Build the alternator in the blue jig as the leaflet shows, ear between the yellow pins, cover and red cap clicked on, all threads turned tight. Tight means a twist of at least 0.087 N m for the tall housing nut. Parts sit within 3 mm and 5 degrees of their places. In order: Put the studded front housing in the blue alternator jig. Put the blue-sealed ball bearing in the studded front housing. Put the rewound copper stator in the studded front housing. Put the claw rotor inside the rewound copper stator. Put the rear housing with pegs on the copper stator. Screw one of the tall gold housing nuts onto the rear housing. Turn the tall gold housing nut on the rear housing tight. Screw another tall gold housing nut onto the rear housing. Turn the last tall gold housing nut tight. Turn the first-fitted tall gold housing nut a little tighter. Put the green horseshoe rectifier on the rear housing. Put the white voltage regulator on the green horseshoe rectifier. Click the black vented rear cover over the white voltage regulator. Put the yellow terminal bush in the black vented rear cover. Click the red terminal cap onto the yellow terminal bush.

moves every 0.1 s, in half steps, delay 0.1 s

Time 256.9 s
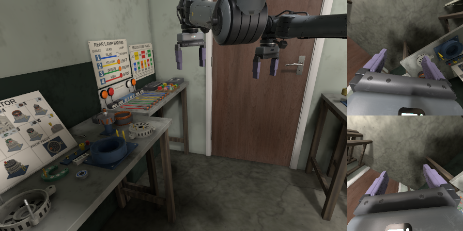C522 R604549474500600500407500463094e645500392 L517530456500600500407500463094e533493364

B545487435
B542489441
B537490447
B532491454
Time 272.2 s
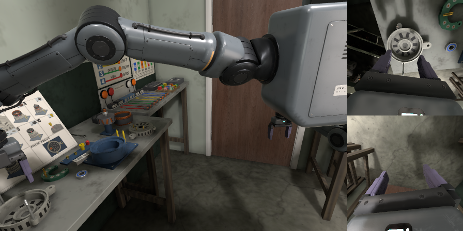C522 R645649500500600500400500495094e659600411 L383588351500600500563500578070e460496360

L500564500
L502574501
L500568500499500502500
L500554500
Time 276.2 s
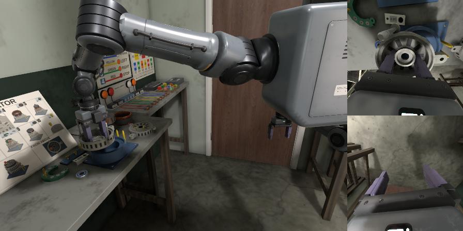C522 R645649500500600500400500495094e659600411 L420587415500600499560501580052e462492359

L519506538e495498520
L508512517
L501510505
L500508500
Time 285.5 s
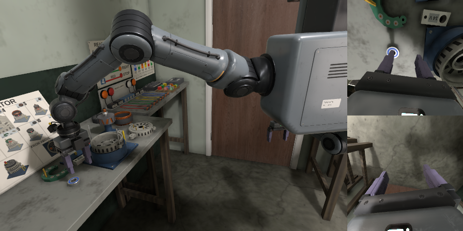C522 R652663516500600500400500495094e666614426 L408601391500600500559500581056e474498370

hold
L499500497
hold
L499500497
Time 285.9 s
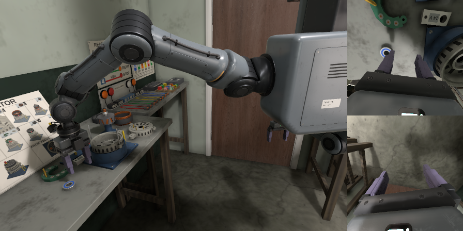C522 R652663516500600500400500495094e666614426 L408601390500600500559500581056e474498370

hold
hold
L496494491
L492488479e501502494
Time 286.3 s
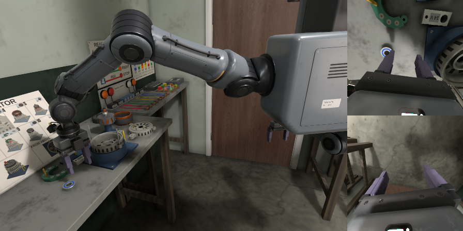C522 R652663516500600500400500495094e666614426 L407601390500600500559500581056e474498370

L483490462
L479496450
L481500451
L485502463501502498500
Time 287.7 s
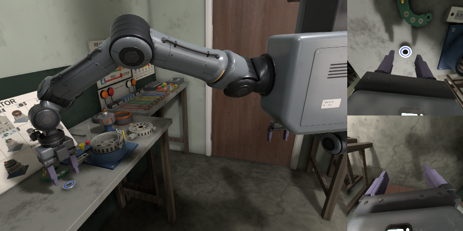C522 R652663516500600500400500495094e666614426 L402601377500600500560499580056e473501369

L499526502
L500534500
L500530500
L500520500
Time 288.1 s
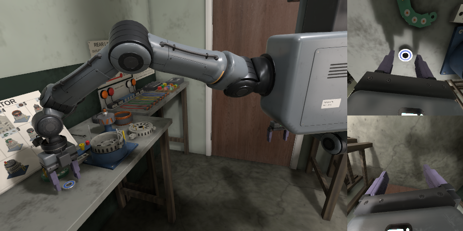C522 R652663516500600500400500495094e666614426 L402607377500600500559500581056e472503369

hold
L500502500
L500500500500500500460
L500500500500500500460
L500500500500500500460
hold
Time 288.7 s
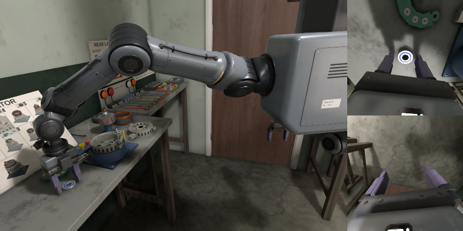C522 R652663516500600500400500495094e666614426 L402609377500600500559500581056e472505369

hold
L500500500500500500460
L500500500500500500490
L500500500500500500490
L500500500500500500490
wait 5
L502482504
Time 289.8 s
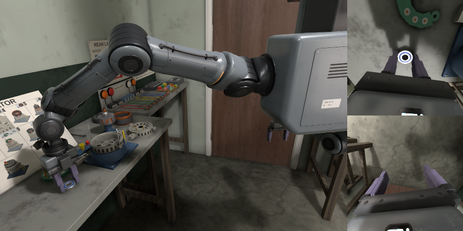C522 R652663516500600500400500495094e666614426 L402609377500600500559500581039e472505369

L505462510500502500500
L512440526500506500500
L520424547500508500500
L530422563500510500500e521452504
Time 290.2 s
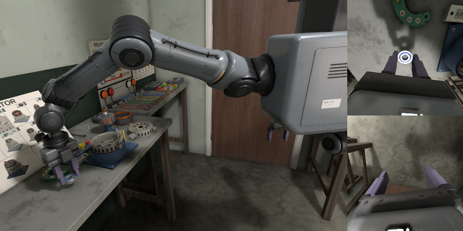C522 R652663516500600500400500495094e666614426 L404601380499600500561500579039e474499369

L535430573501512498500e520458505
L539448582501514498500e514466511
L541466591501514498500e507476516
L543484594500516500500e501486517
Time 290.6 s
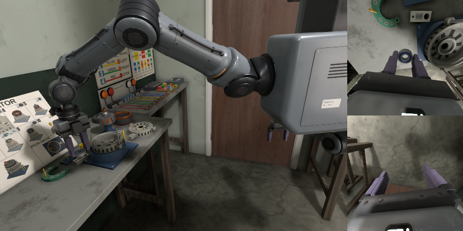C522 R652663516500600500400500495094e667614426 L411586396499600500568501574039e479490370

L545498595500516500500e495496520
L540508588501514498500e489504522
L533514572501512498500e486510519
L521524546500508500500
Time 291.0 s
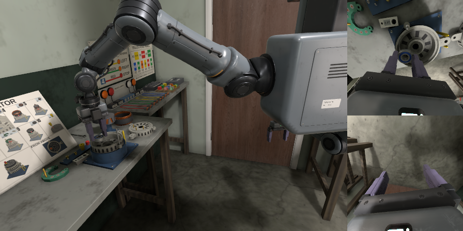C522 R653663516500600500400500495094e667614426 L420585416499600500576500565039e478488374

L509530520
L503524507
L500514500
L498506499
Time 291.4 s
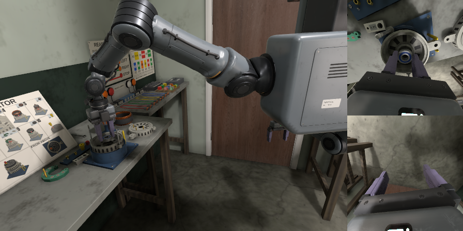C522 R653663516500600500400500495094e666614426 L423590422500600500578500563039e476491376

L500502500
L500502500
hold
hold
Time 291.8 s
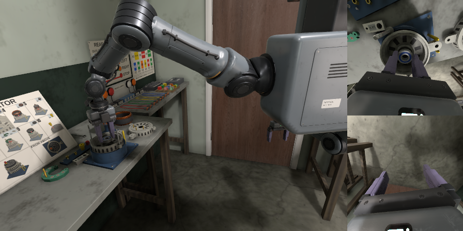C522 R652663516500600500400500495094e666614426 L423591422499600500578500563039e475491376

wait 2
L500502500
L500506500
L500510500
L500510500
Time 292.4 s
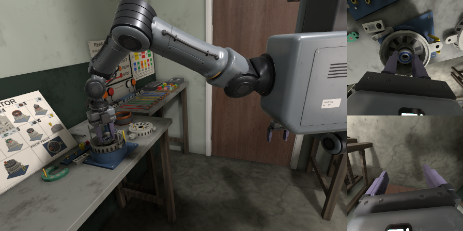C522 R652663516500600500400500495094e666614426 L423593422499600500578500563039e475492376

L500510500
L500510500
L500506500
L500502500
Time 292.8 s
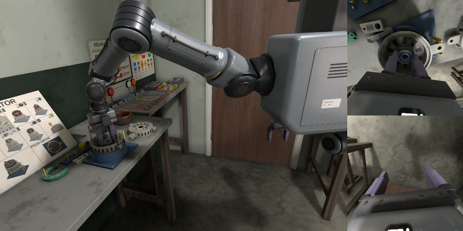C522 R652663516500600500400500495094e666614426 L423595422500600500578500563039e474493376

hold
hold
L498506499
L498512499
L500508500
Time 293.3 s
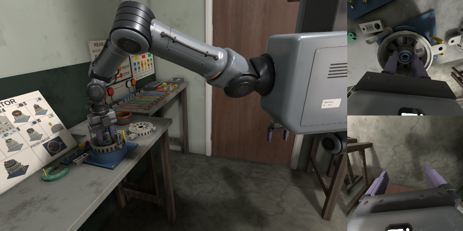C522 R652663516500600500400500495094e666614426 L423596422500600500578500563039e474493376

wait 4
L500502500500500500510
L502502501500500500508
hold
hold
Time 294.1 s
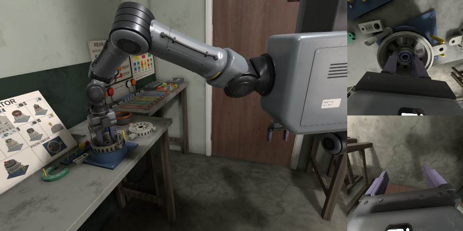C522 R652663516500600500400500495094e666614426 L423596422500600500578500563047e474494376

hold
hold
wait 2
L501486503500502500500
L500468512500502500497
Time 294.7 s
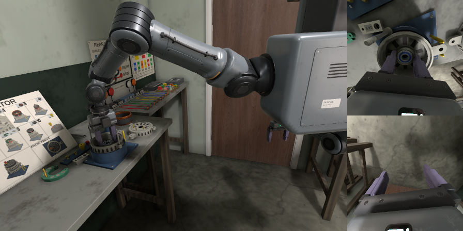C522 R652663516500600500400500495094e666614426 L423596422500600500578500563047e474494376

R500500500 L500446535500506500500
L503434560500510500495
L507448584500514500500
L508474599500516500500
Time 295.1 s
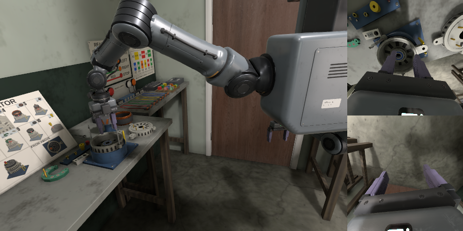C522 R652663515500600500400500495094e666614426 L424584432499600500582500558047e475490380

L508492606498518499500
L507498607500518500500
L507500607500518500500
L507498607500518500494
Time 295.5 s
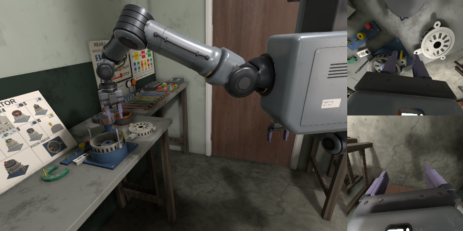C522 R652663516500600500400500495094e667614426 L426582455500600500589500546042e471492396

L507500607502518501500
L507500607502518501500
L508502606500518500500
L507502607500518500500
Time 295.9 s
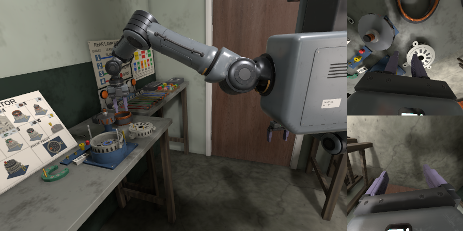C522 R652663516500600500400500495094e667614426 L427582479500600499594500533036e473493418

L507508607503518499500
L507520603503518499500
L507542589500516500500
L506558571501514503500
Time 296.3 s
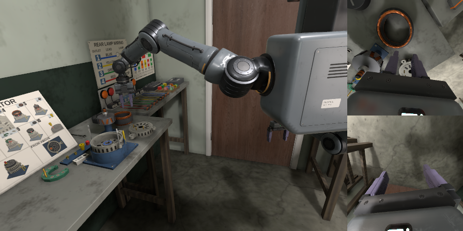C522 R652663516500600500400500495094e667614426 L429585502501600500598499520036e481498442

L502552543502508501500
L498534518
L495516504
hold
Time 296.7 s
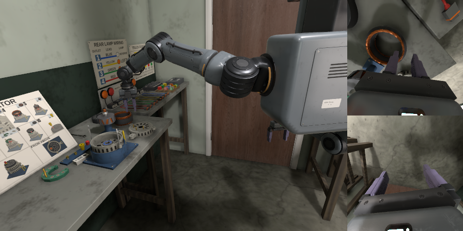C522 R653663516500600500400500495094e667614426 L430595511501600500599499515036e484508453

hold
hold
hold
L497504501
L496512502
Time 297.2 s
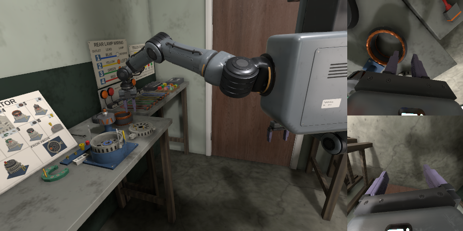C522 R652663516500600500400500495094e666614426 L430595511500600500599500515036e484508452

L499522502
L500532500
L500536500
L500534500
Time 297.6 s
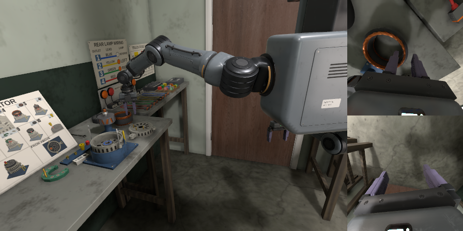C522 R652663516500600500400500495094e666614426 L429601511500600500599500515036e484511453

L500524500
L500514500
L500506500
hold
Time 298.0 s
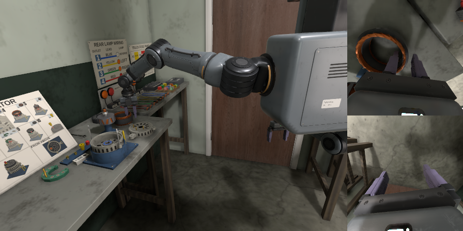C522 R652663516500600500400500495094e666614426 L429605511500600500599500515036e483514454

hold
L500500500499500502464
hold
hold
hold
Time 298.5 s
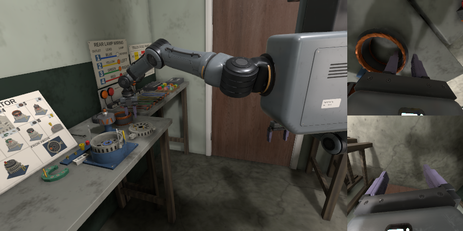C522 R652663516500600500400500495094e666614426 L429606511500600500599500515035e483514454

hold
hold
hold
hold
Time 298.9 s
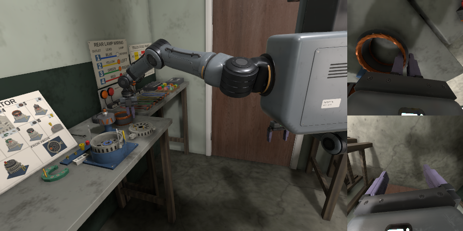C522 R652663516500600500400500495094e666614426 L429606511501600500599499515016e483514454

L500484500
L500462500
L495424504
L492390505
L494378491501502505500e510438483
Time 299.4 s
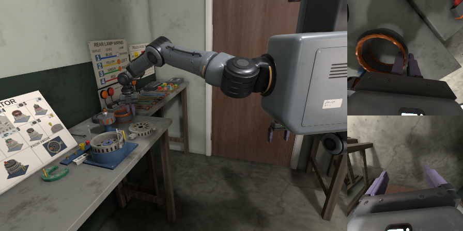C522 R653663515500600500400500495094e667614426 L430599510502600500599498515016e484510453

L496386472501504503500e505434468
L501402449499506502500e502424450
L502412431498506503500
L502428417500506504500
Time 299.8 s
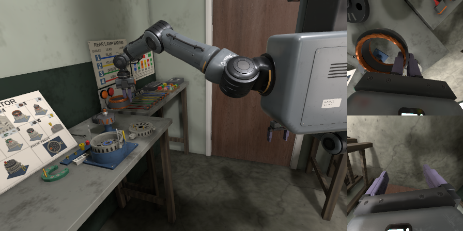C522 R653663516500600500400500495094e666614426 L430576504502600500599498513016e485496446

L501444407500508504500
L503466396498508503500
L505482393498508503500
L507492392501510503500
